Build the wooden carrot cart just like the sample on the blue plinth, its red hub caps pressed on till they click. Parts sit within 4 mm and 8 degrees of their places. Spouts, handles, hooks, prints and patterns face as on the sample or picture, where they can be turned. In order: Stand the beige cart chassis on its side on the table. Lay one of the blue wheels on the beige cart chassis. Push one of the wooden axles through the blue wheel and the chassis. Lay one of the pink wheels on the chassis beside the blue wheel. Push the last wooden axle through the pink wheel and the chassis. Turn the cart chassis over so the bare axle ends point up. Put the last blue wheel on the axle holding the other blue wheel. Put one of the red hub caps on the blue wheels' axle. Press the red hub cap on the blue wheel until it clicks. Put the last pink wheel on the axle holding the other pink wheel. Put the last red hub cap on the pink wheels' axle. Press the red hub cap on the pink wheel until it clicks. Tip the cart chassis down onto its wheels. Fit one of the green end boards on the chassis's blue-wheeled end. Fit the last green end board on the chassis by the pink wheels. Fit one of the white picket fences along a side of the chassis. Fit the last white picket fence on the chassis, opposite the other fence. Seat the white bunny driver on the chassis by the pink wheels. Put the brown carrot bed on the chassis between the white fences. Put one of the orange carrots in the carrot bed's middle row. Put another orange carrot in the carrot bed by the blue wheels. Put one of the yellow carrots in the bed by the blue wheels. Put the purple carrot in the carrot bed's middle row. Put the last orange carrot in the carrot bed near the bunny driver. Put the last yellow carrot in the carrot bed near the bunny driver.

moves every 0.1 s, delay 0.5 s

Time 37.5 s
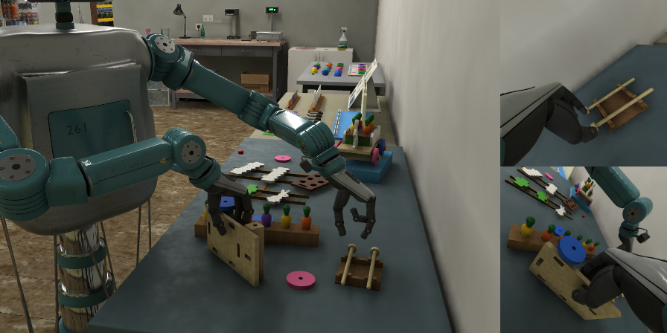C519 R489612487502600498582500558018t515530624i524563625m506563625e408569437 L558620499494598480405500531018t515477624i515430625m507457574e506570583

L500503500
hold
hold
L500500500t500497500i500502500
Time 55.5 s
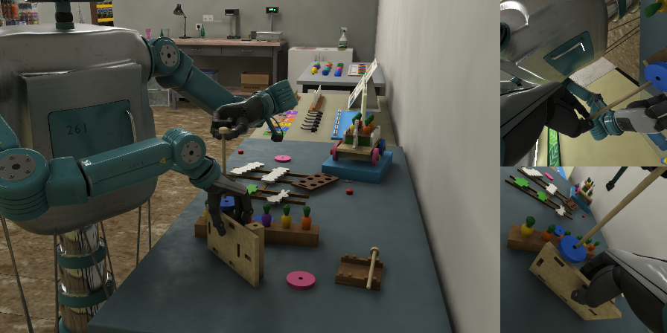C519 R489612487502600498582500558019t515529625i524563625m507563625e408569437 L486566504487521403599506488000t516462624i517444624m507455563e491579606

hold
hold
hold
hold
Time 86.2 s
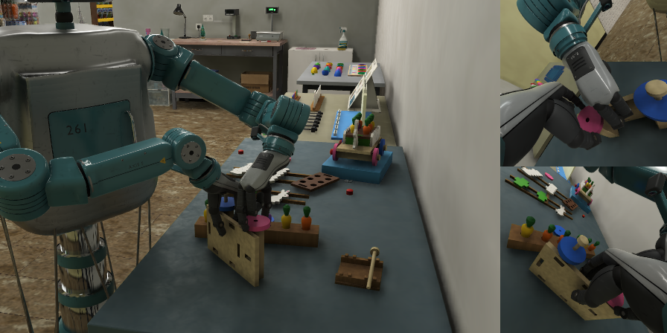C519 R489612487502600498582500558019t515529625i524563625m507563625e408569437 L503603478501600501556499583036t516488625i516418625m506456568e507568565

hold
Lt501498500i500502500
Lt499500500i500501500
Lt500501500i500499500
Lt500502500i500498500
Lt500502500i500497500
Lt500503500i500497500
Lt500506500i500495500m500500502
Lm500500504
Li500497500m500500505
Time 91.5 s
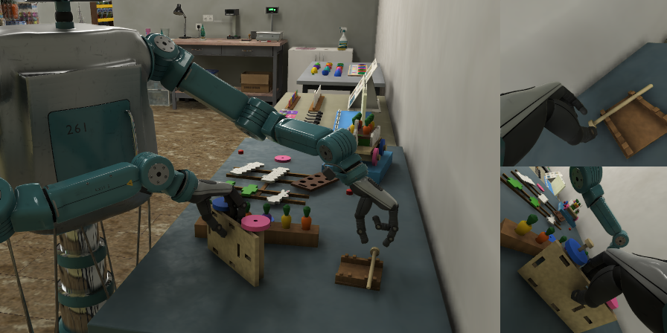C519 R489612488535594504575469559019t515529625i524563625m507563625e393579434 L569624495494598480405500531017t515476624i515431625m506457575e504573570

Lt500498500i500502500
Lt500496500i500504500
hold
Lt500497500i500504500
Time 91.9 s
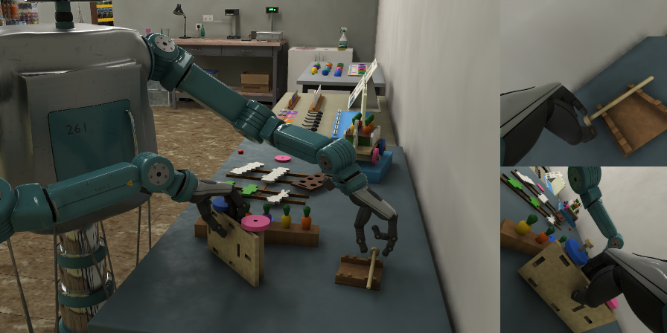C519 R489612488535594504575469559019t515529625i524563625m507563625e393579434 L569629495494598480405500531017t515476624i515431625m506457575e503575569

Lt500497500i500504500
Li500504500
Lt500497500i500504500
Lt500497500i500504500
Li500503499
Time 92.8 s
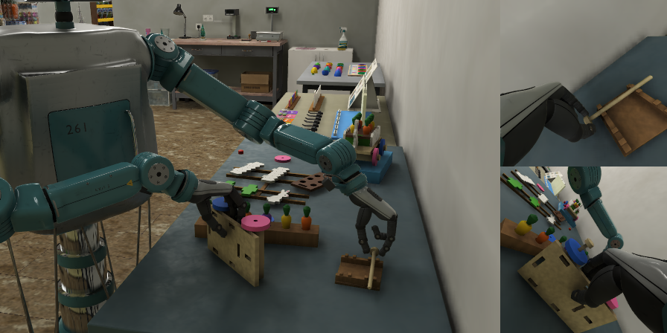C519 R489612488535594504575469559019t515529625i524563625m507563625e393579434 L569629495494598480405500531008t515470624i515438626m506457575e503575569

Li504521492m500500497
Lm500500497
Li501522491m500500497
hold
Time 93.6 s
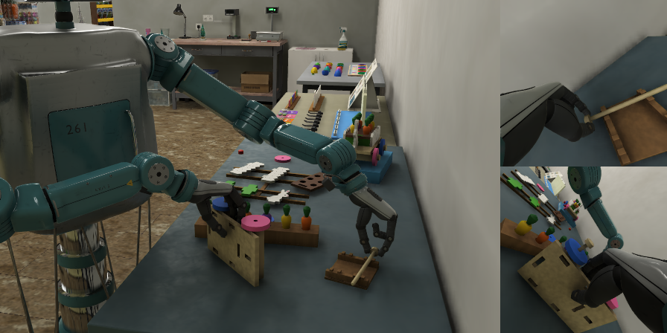C519 R489612488535594504575469559019t515529625i524563625m507563625e393579434 L569629495494598480405500531004t514468623i520440625m506457568e503575569

L500477500
L501467500t503478492m500499499
L500464500
L500474501
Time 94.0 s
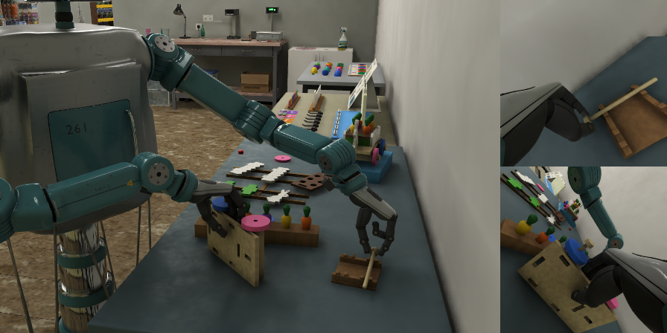C519 R489612488535594504575469559019t515529625i524563625m507563625e393579434 L569629495494598480405500531005t515468624i516440625m506457565e503575569

L500488501
L500498500
hold
hold
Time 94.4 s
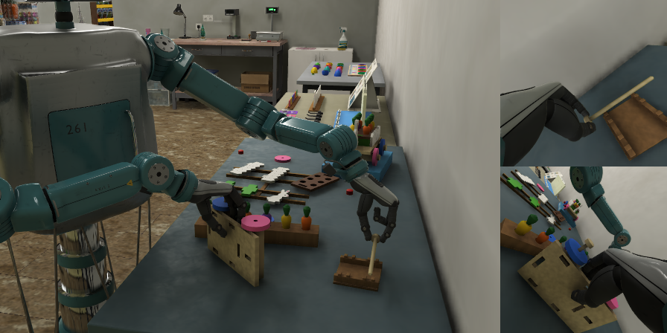C519 R489612488535594504575469559019t515529625i524563625m507563625e393579434 L569617495494598480405500531006t516468624i516440625m507456563e505571571

hold
R501500502500499500500 B500500498
R502500504 B500500495
R503500506500498500500 B500500492
R503500507500498500500 B500500490
R504500509500497500500 B500500487
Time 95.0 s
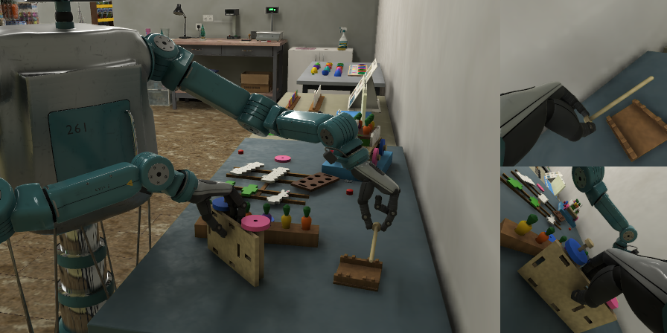C519 R489612488535594504575469559019t515529625i524563625m507563625e393579434 L569614495494598480405500531006t516468624i516440625m507456563e506570572

R505500511500497500500 B500500484
R506500513500496500500 B500500482
R507500514500496500500 B501500481
R508500515500496500500 B501500479
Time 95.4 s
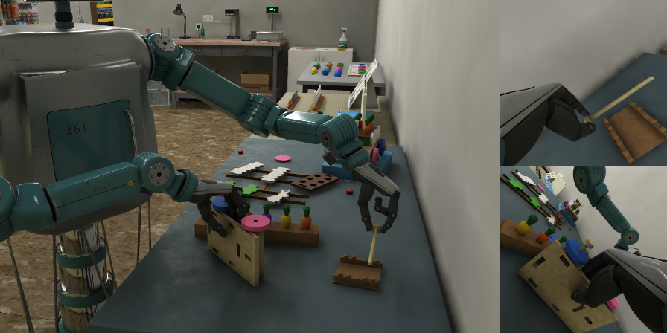C519 R489612488535594504575470559019t515529625i524563625m507563625e393579434 L569614492493598481405500533006t516468624i516440625m507456563e506570570

R508500516500495500500 B500500478
R507500516500495500500 B500500478
R507499516500495500500 B500500478
R508500516500496500500 B500500478
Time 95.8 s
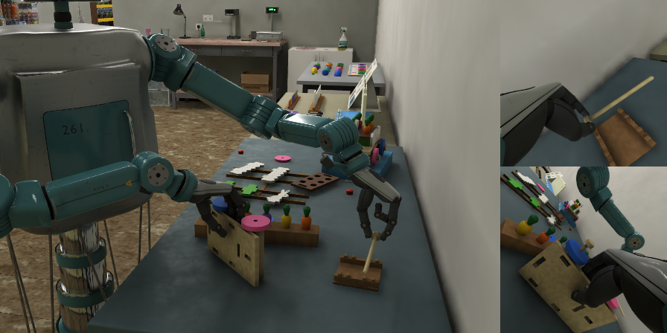C519 R489612488535594504575470559019t515529625i524563625m507563625e392578436 L566614483492598481407500537006t516468624i516440625m507456563e508570565

R508500515500496499500 B500499479
R507500514500496499500 B501499480
R506500513500496500500 B501500482
R505500512500496500500 B500500484
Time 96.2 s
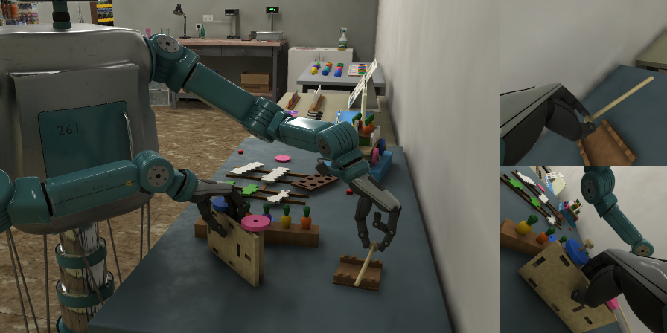C519 R489612488535594504575470559019t515529625i524563625m507563625e391577439 L562614472491598482410500543006t516468624i516440625m507456563e510570557

R505500510500497500500 B500500486
R503499509500498500500 B500500488
R503500506 B500500491
R502501503500499500500 B500500495
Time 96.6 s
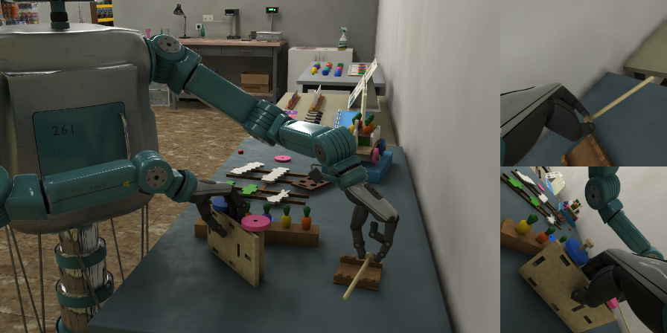C519 R489612487535593504575469559019t515529625i524563625m507563625e389576442 L558614460490598482413500549006t516468624i516440625m507456563e510570548

R501500502
hold
hold
hold
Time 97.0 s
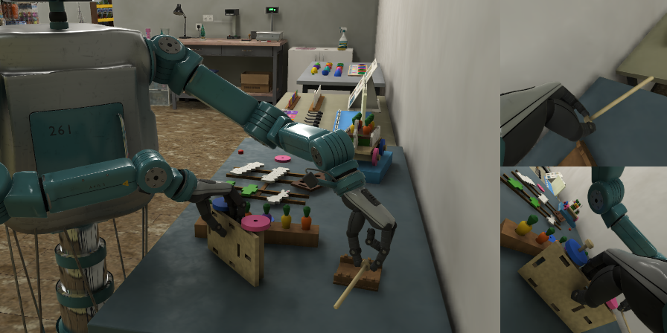C519 R489612488535593504575469559019t515529625i524563625m507563625e388575444 L554614453489598483415500553006t516468624i516440625m507456563e511570542

L499488499500502500500
L498474497501504499500
L497459495501505498500
L497450495502506498500
L497445495502507498500
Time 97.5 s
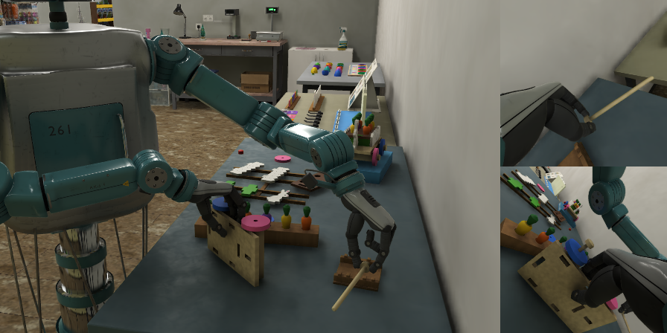C519 R489612488535593504575469559019t515529625i524563625m507563625e388575444 L554614453489598483415500553006t516468624i516440625m507456563e511570542

L496445494502508498500
L496445494502508498500
L494446495502509498500
L488451499503512497500
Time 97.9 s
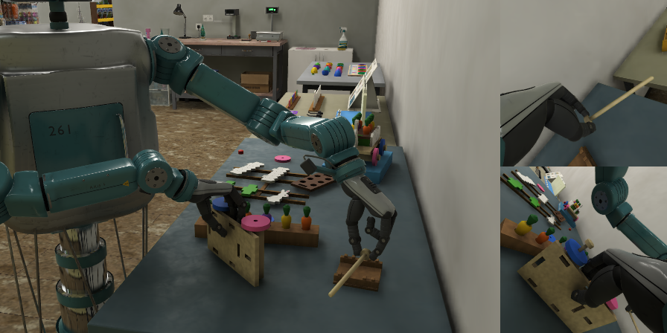C519 R489612488535593504575469559019t515529625i524563625m507563625e388575444 L553604452490598484418501557006t516468624i516440625m507456563e513567541

L480459504504517496500
L471475511504522494500e507489511
L467490515503525492500e507500521
L470499516500525491500
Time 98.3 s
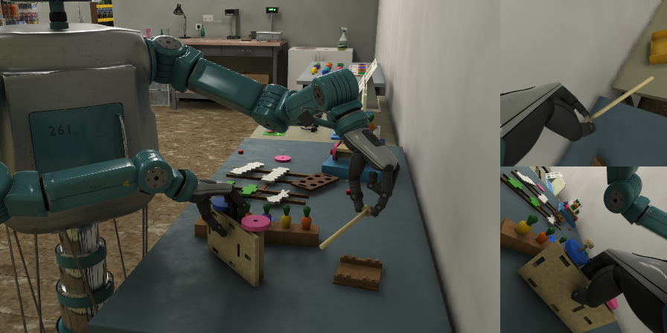C519 R489612488535593504575469559019t515529625i524563625m507563625e388575444 L552581449491599488424502565006t516468624i516440625m507456563e516558537

L475501514495524490500
L481501511491523489500
L485501509489523489500
L488501508488522490500
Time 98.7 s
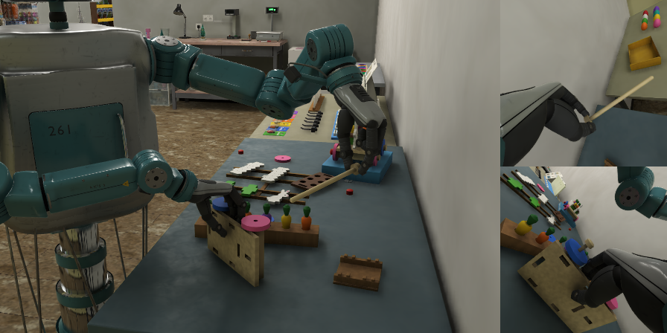C519 R489612488535593504575469559019t515529625i524563625m507563625e388575444 L544564451496600494442502581006t516468624i516440625m507456563e518550537

L490501508487521490500
L491501507486521489500
L491502507486522489500
L491502507487522489500
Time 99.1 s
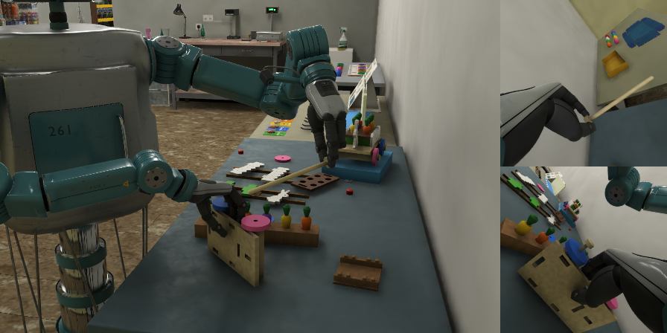C519 R489612488535593504575469559019t515529625i524563625m507563625e388575444 L533564457511598486479516596006t516468624i516440625m507456563e520555552

L491502507487521489500
L491502507486521489500
L492502508486521489500
L493502507487521489500
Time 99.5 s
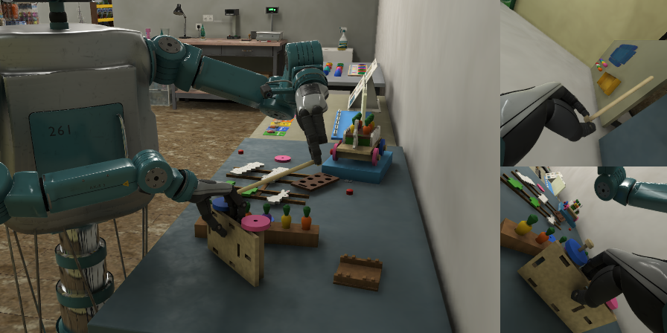C519 R489612488535593504575469559019t515529625i524563625m507563625e388575444 L529564459518592466509533594006t516468624i516440625m507456563e519558562

L492502506487522488500
L491501507486522488500
L491501509486522488500
L490500510486521489500
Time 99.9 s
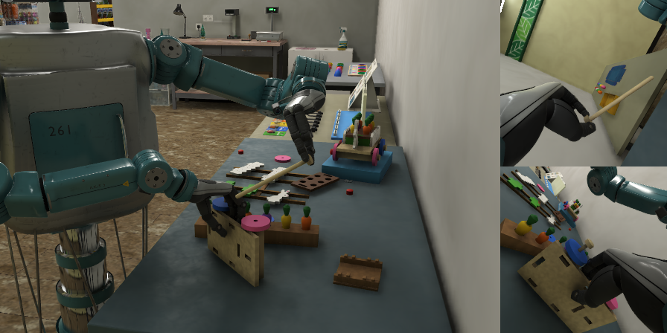C519 R489612488535593504575469559019t515529625i524563625m507563625e388575444 L525564461518580443543546578006t516468624i516440625m507456563e517560572

L489499510486521489500
L489499511487521488500
L489498513487521488500
L488498514487521488500
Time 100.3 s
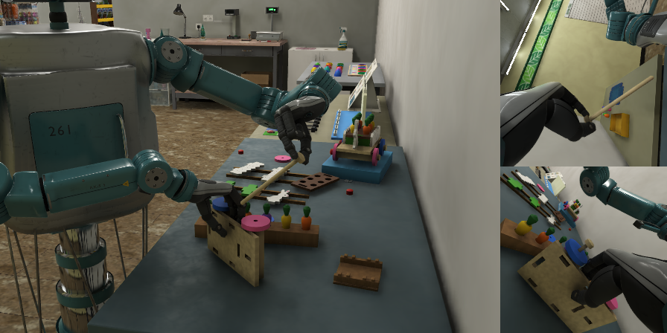C519 R489612488535593504575469559019t515529625i524563625m507563625e388575444 L521564464507563422574549546006t516468624i516440625m507456563e513569572

L488497514487521488500
L487497513487522489500
L487497513487522489500e503496486
L487497513487521489500
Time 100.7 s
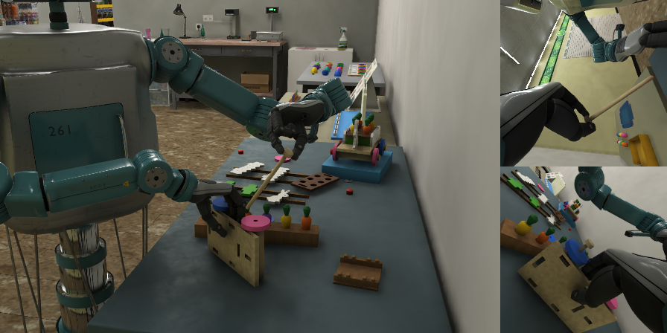C519 R489612488535593504575469559019t515529625i524563625m507563625e388575444 L516563468491546412591540512006t516468624i516440625m507456563e511574567

L488497513487520489500
L489502510489518490500
L492508507491514492500
L496509504495508496500
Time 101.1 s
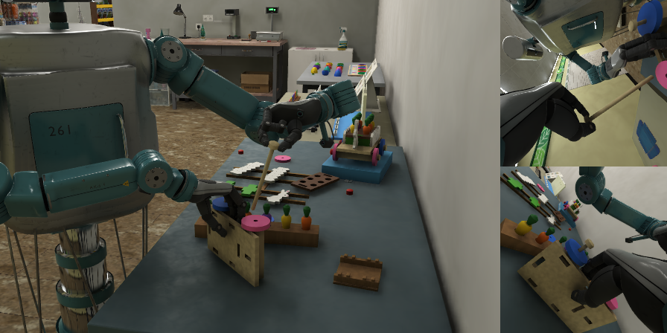C519 R489612488535593504575469559019t515529625i524563625m507563625e388575444 L511561473472533410595526480006t516468624i516440625m507456563e511574563

L498507502
hold
hold
hold
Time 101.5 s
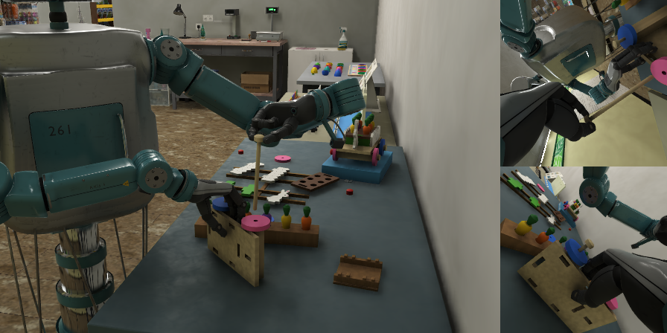C519 R489612488535593504575469559019t515529625i524563625m507563625e388575444 L505560479451523416587504451006t516468624i516440625m507456563e512573557

hold
hold
hold
hold
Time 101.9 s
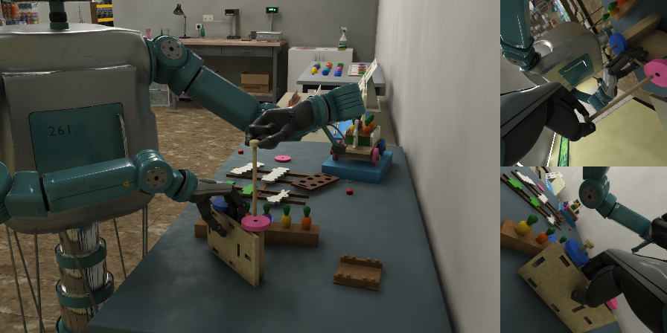C519 R489612488535593504575469559019t515529625i524563625m507563625e388575444 L503563480446521418583499445006t516468624i516440625m507456563e511574556

L502502500499500500500
L503504500
L502503499499500500500
hold
L500500500
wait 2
Lt501478491i503520492m500499500
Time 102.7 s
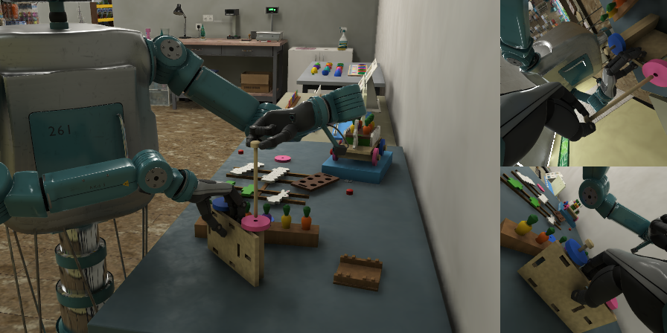C519 R489612488535593504575469559019t515529625i524563625m507563625e388575444 L504564480446521418583499445006t516468624i516440625m507456563e511574556

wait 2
L499502500500500501500
L499505500
L499506500
L500505500
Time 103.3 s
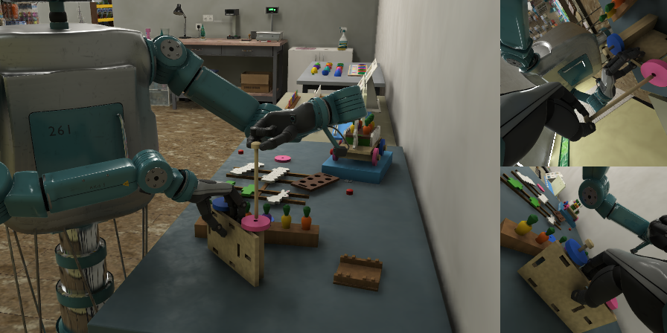C519 R489612488535593504575469559019t515529625i524563625m507563625e388575444 L504564480446520418583498445006t515468624i516440625m507455563e511574556

hold
Lt504479493
hold
hold
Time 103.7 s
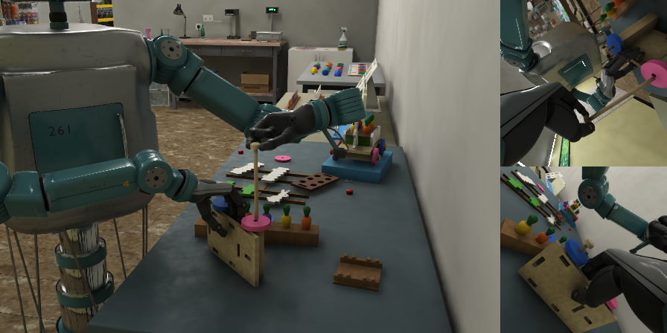C519 R489612488535593504575469559019t515529625i524563625m507563625e388575444 L504565480446520418583499445006t515468623i516440625m507455563e511575556

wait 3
L500500500
L500498500
L501496500
L501495500
L500496500
hold
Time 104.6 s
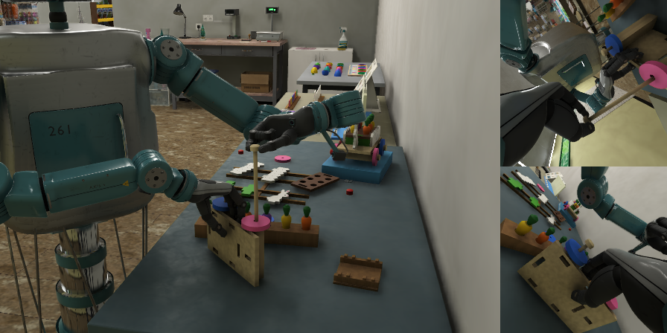C519 R489612488535593504575469559019t515529625i524563625m507563625e388575444 L503566480446519418583499445006t514468624i515439625m507455563e510575556

hold
hold
hold
hold
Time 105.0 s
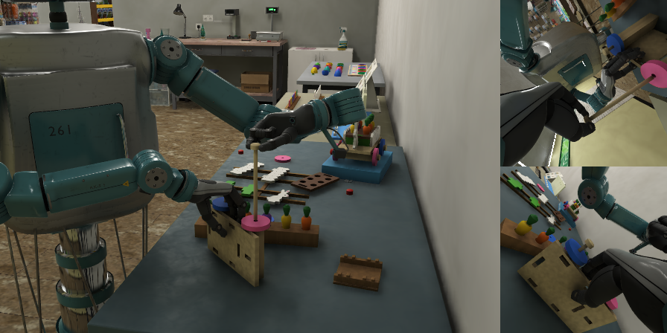C519 R489612488535593504575469559019t515529625i524563625m507563625e388575444 L504564480446520418583499445006t515468624i516440625m507455563e511575556

hold
L500502500
L501503500
L501505499501500500500
L500505499
L500504500
hold
L500501500
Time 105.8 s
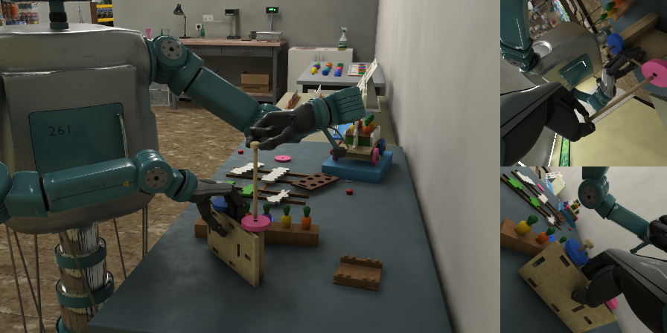C519 R489612488535593504575469559019t515529625i524563625m507563625e388575444 L504564480446520418583499445006t515468624i516440625m507455563e511575556

hold
hold
hold
hold
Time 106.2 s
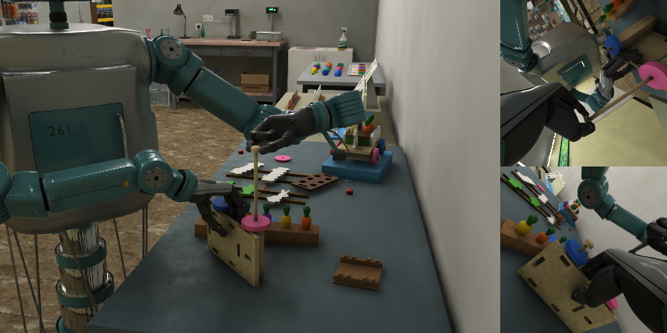C519 R489612488535593504575469559019t515529625i524563625m507563625e388575444 L504566480446520418583499445006t515468624i516440625m507455563e510575556

hold
hold
L500502500
L500504500
L500506500
L500505500
L499503500
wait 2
